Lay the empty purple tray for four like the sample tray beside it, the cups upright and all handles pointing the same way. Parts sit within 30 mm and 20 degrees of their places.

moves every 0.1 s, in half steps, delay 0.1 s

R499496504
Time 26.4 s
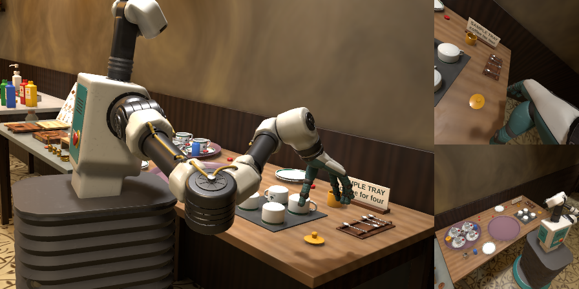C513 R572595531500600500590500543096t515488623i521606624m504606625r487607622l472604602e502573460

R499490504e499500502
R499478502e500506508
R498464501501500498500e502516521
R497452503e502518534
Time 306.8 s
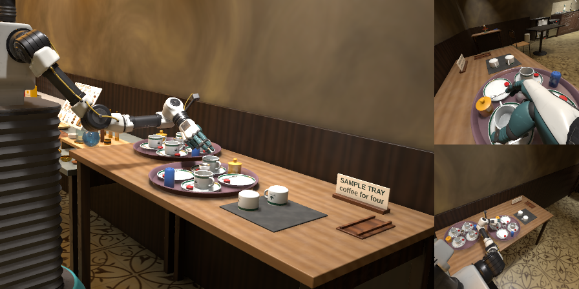C513 R499602699570571506508500400088t515495624i523598625m507598625r490539564l478539559e391578691

R468490503501462498500r500501501
R468494503501460498500
R467496505501460498500r500500501
R467496505500460500500
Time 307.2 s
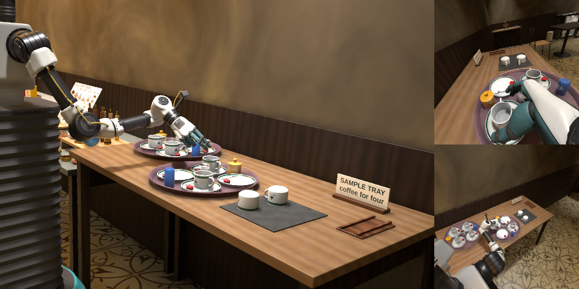C513 R493600701567571524534500406088t515495624i523598625m506598625r490540566l478539560e384584677

R467496505500460500500
R467496505500460500500
R467496505500460500500
R469496505500460500500
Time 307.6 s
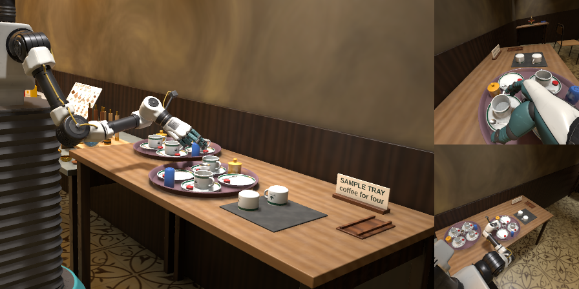C513 R485600703555571544563500422088t515495624i523598625m506598625r490540566l478539560e378584656

R469496505501460498500
R474496505500466500500
R484496504500482500500
R495496503
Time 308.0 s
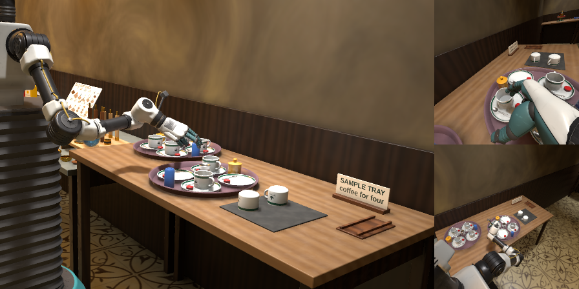C513 R480600704544571555578500438088t515495624i523598625m506598625r490540566l478539560e377579643

R499498502
hold
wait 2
R499498502
hold
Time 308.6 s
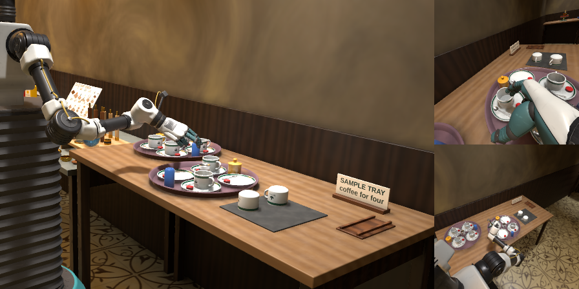C513 R480600704544570556579500438088t515495624i523598625m506598625r490540566l478539560e377578642

hold
R499496502
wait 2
B500499500
B499496500
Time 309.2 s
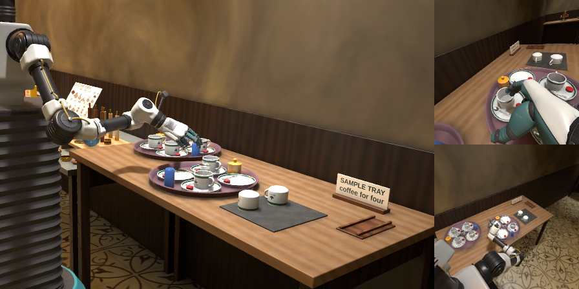C513 R480600704544570556579500438088t515495624i523598625m506598625r490540566l478539560e377578642

B497492500
B495487500
B494484500
B494481500
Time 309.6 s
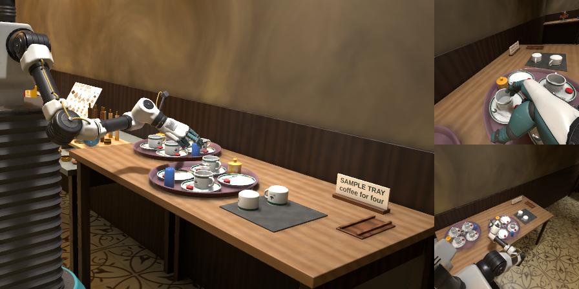C513 R482600700544571556579500438088t515495624i523598625m506598625r490540566l478539560e379578637

B493477500
B492474500
B490472500
B489469500
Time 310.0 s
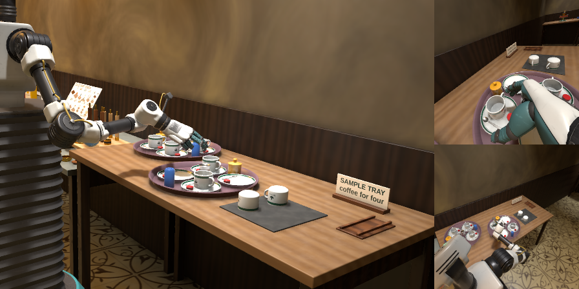C513 R486600692544571556579500438088t515495624i523598625m506598625r490540566l478539560e383578630

B489466501
B488463501
B487462500
B487460500
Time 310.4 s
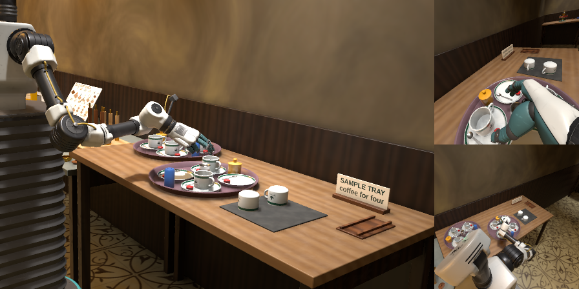C513 R492600678544570556579500438088t515495624i523598625m506598625r490540566l478539560e390578616

B486458500
B486457500
B486457500
B486457500
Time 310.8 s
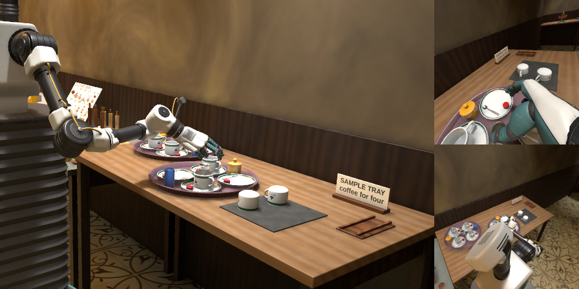C513 R501600661544570556579500438088t515495624i523598625m506598625r490540566l478539560e398578599

B485456500
B485456500
B486457501
B486458501
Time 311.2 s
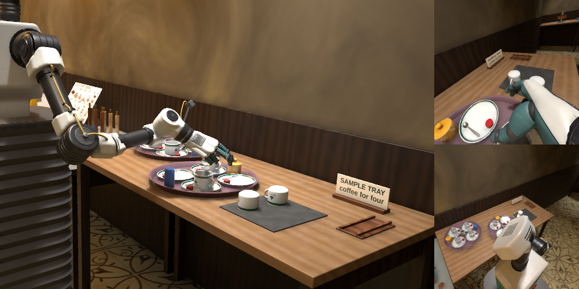C513 R509600643544570556579500438088t515495624i523598625m506598625r490540566l478539560e407578580

B486459500
B487461500
B488463500
B488465500
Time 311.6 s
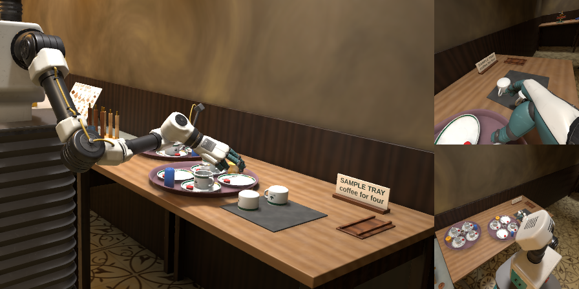C513 R518600625544570556579500439088t515495624i523598625m506598625r490540566l478539560e415578563

B489467500
B490470500
B491472500
B492476500
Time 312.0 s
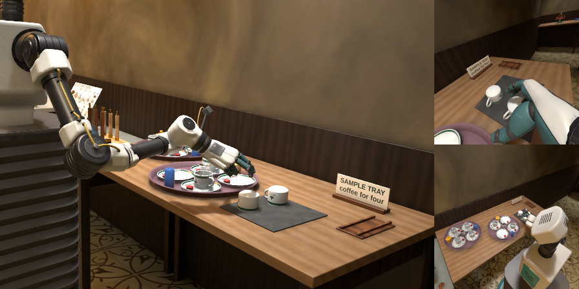C513 R524600612544570556579500439088t515495624i523598625m506598625r490540566l478539560e421579549

B493479500
B494482500
B495486500
B496490501
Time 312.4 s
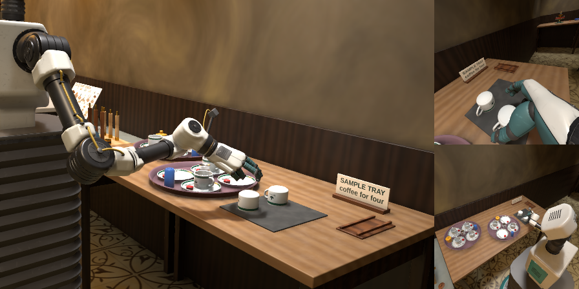C513 R529600602544570556579500439088t515495624i523598625m506598625r490540566l478539560e426579540

B498494501
B499497500
hold
hold
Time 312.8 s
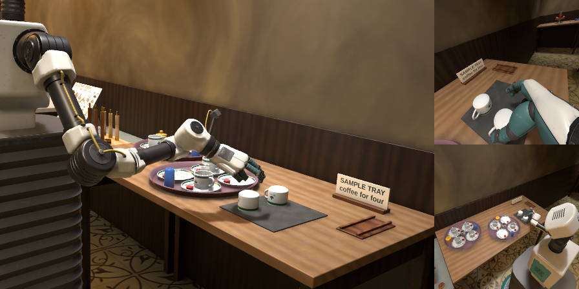C513 R530600600544570556579500439088t515495624i523598625m506598625r490540566l478539560e427579538

hold
hold
R506536506
R513572512
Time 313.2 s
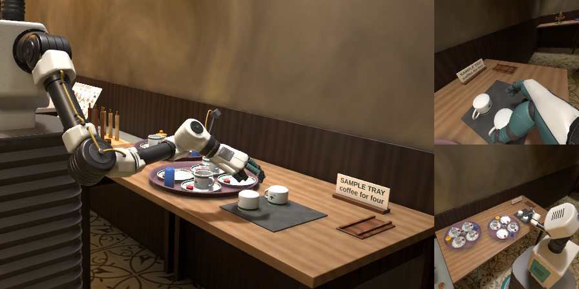C513 R530600600544570556579500439088t515495624i523598625m506598625r490540566l478539560e427578537

R509582513
R503566509500500500500t500506500i500494500m500494500
R499546504t500512500i500488500m500488500
R498526501t500512500i501488500m500488500
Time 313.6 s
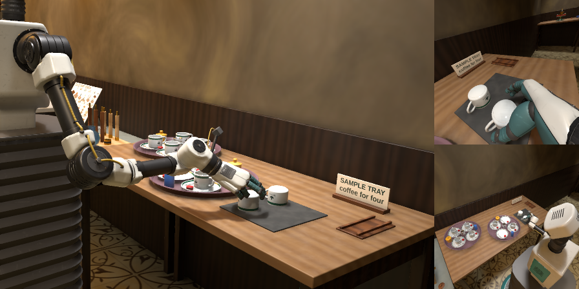C513 R532617602543571556579500439081t515499624i523595625m506595625r490540566l478539560e423586548

R498510499t500512500i501488500m500488500
Rt500502500i500499500m500499500
Rt500506500i499498500m500497500r500500499l501500499
Rt500514499i499495500m500495499r500500497l501500497
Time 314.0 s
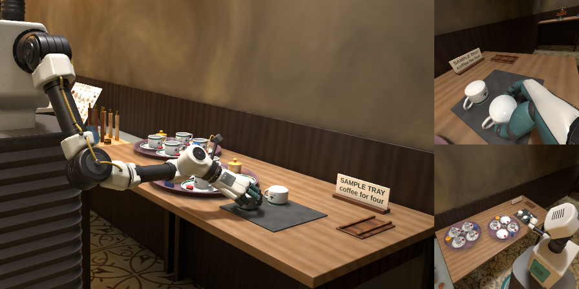C513 R532619602543571556579500439061t515509624i524584625m507585625r490540566l478539560e422586549

Rt501519499i499491500m500491499
Rr500500497l501500497
R498496499498498501500t501520497i500488499m499488498r500500497l501500497
R500486500486492504500
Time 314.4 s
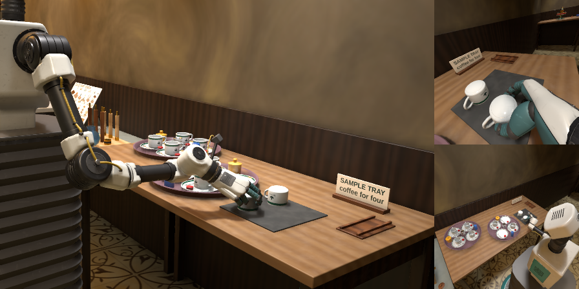C513 R532619602543571556579500439058t515511625i523584626m507584625r490540563l479539557e422586549

R501476502474486509500r500500497l500500498
R500472506467484511500t501521497m500489498r500501497l500500498
R499476510465482512500
R498482512465482512500i499490499r500501498l500501498
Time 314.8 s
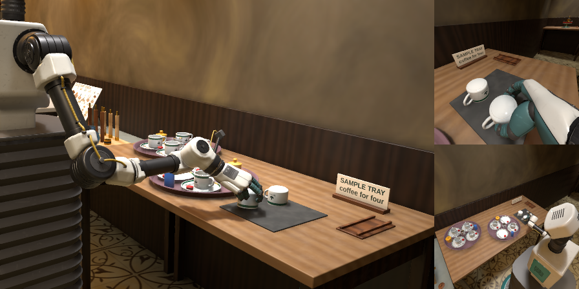C513 R532617602535581548584496446058t515511624i524583625m506584625r490540559l479539554e426585549

R500482515465482510500
R498486514467482511500
R498488514467482511500r499501499l500501499
R498488512465482512500
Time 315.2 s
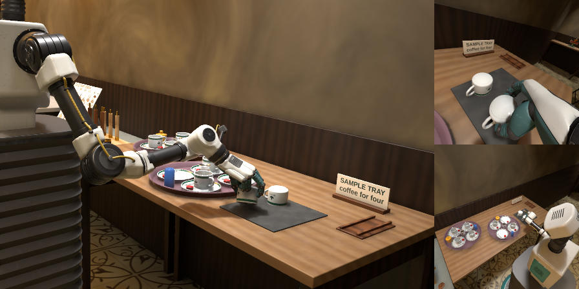C513 R532615604522593530591491459058t515511624i524583625m507584625r490541557l479540552e430585557

R498490512465484512500
R498490514467484511500t502521497r500501499l500501499
R498492514467482511500
R498494514465482510500
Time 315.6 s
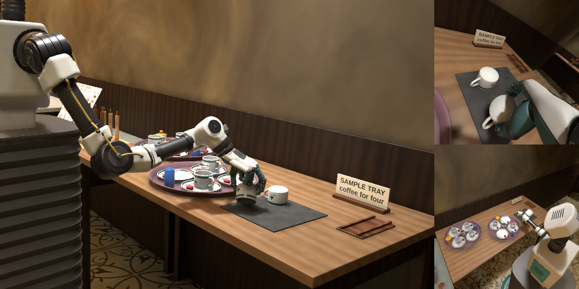C513 R531614605511599508596491473058t515511624i524583625m507584625r490542556l478541551e434585568

R498496514465482510500
R496498513467482511500
R496498513467484511500
R496500513467484511500
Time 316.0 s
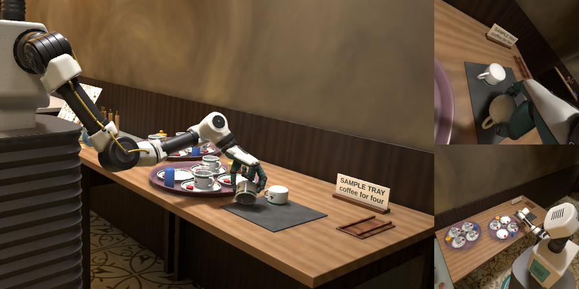C513 R531614607503599484599495488058t516511624i524583625m507584625r490542556l478542551e436583579

R496502513465482510500
R496502513465482510500
R496504513467482511500
R496504513467482511500
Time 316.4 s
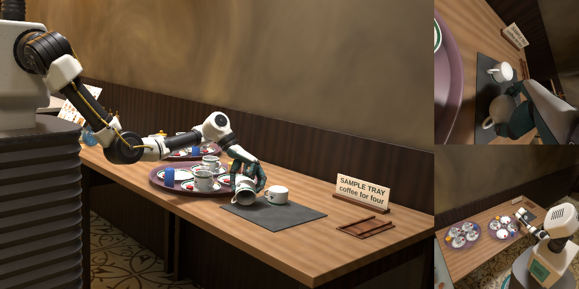C513 R531615609499590457600503503058t516511624i524583625m507584625r490542556l478542551e437580592

R495506511467484511500
R495508511470484510500
R496510507472486510500
R496512505474486509500
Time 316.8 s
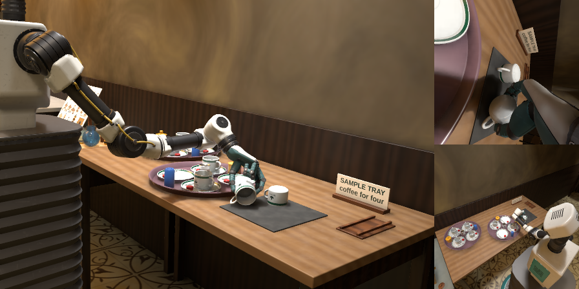C513 R530616611498580440599511512058t516511624i524583625m507584625r490542556l478542551e438578598

R497512503477488508500
R498508501486492504500
R498500501
hold
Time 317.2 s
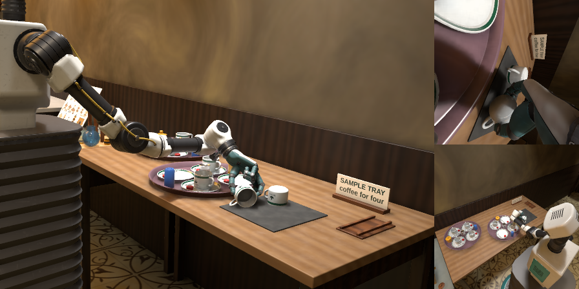C513 R530619611499569428597519517058t516511624i524583625m507584625r490542556l478542551e438576602

hold
Rt500521497r500501500
hold
R496494499
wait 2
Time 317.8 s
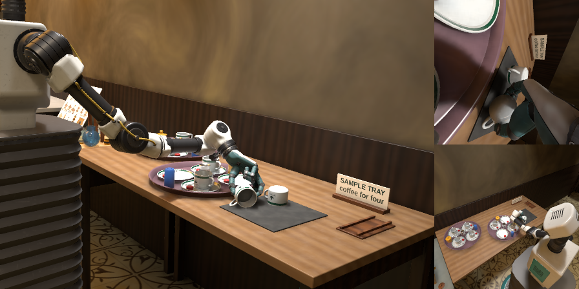C513 R530619611499569428597519518058t516511624i524583625m507584625r490543556l478542551e438576602

R496496499
hold
Rt500516499i500492500m500492499
Rt500505500i500497500m500497500
Rt500499500i500501500m500501500
Rt500497500i500503500m500503500
Rt500496500i500505500m500505500
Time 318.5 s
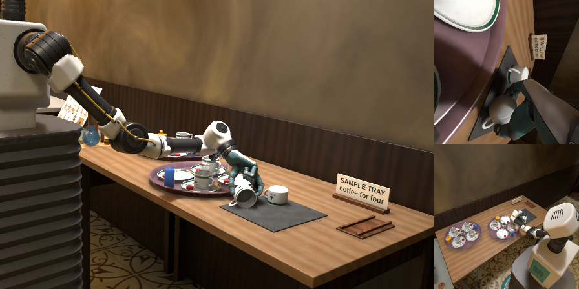C513 R530619611499569428597519518061t516509625i524584625m507585625r490543556l478542551e438576602

Rt499490500i500511500m500511500r500498504l500498504
Rt499492500i500507500m500507500r500499504l500499503
Rt500495500r500498507l501498505
R498496499502500501500t500499500
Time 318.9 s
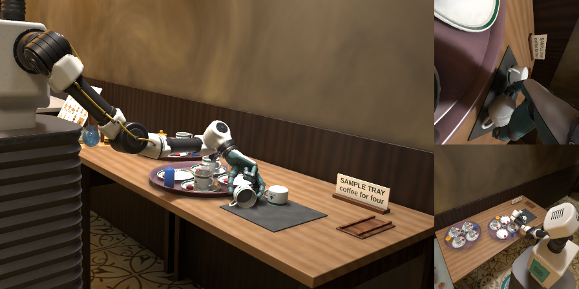C513 R530619611499569428597519518078t515501625i524594626m507594626r490541559l478540553e438576602

R499494496514502502500r500499505l500500502
R500490492529504502500t500501500r500500502l500500502
R498486491536506505500r500500502
R498486491538506505500
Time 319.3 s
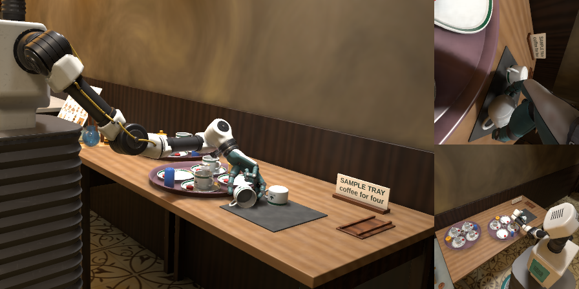C513 R530619610498576435597519518079t515500625i524593626m507594625r490540565l478540557e438577599

R500488492538504505500l500500502
R500488492536504505500
R500488492537506503500
R498490491537506503500l501500501
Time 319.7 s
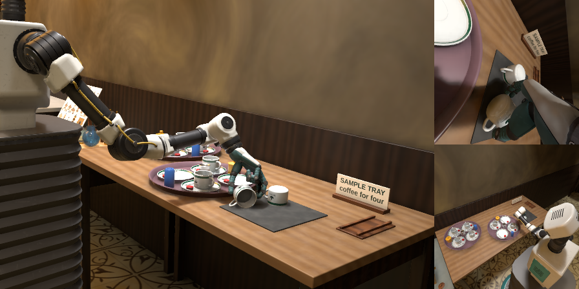C513 R530618610493591458596517520078t515500625i524593626m507594625r490540566l478539559e440579589

R498490491536504505500
R498490491538504505500
R500492492538504505500
R499494489538506505500
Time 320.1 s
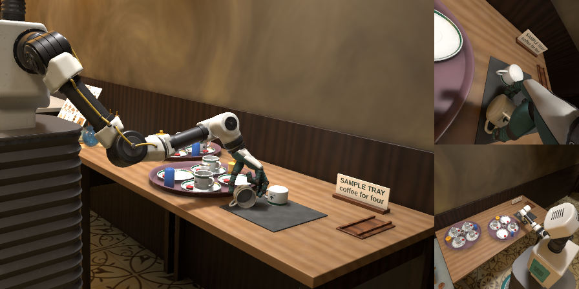C513 R531617609489598484597515521078t515500625i524593626m507594625r490540566l479539560e442579576

R498496491536506505500
R498496491537504503500
R498498491537504503500
R498498491538504505500
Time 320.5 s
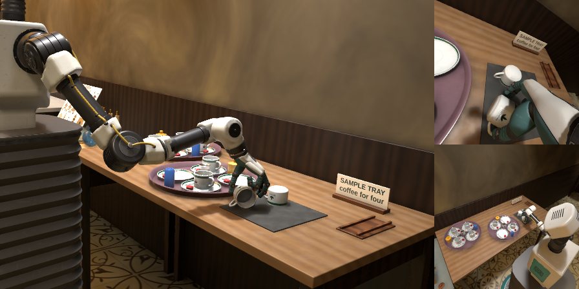C513 R531616608485598511597512521078t515501625i524593626m507594625r490540566l479539560e442577561

R498500493538504505500
R498500493538506505500
R496502493536506505500
R497504491537504503500
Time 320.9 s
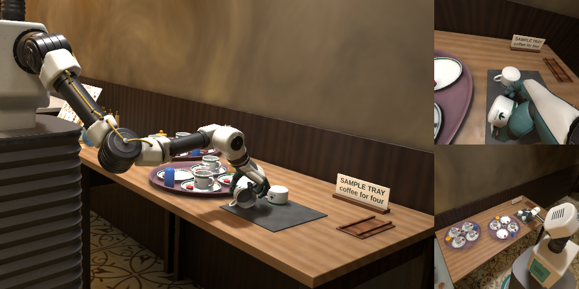C513 R531617607483591538597510521078t515501625i524593626m507594625r490540566l479539560e442573548

R498506493537504503500
R498506493538506505500
R498506493538506505500
R498506493536504505500
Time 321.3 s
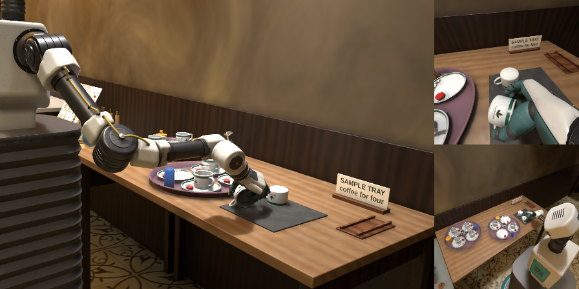C513 R531618607482577562598507520078t515501625i524593626m507594625r490540566l479539560e441570540

R495506494536504505500
R497504495534504504500
R497500497522504503500
R498496501
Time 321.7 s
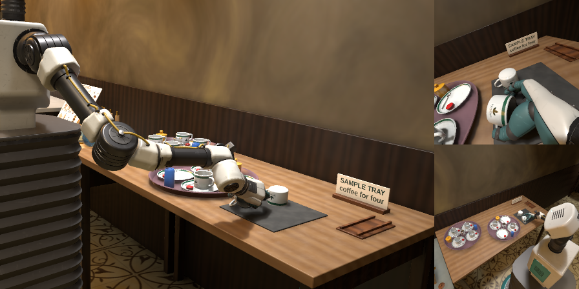C513 R531620606482558580598506518078t515501625i524593626m507594625r490540566l479539560e442568538

hold
Rt500505500i500495500m499494500
Rt500511500i500489500m499488500
Rt500511500i500489500m500488500
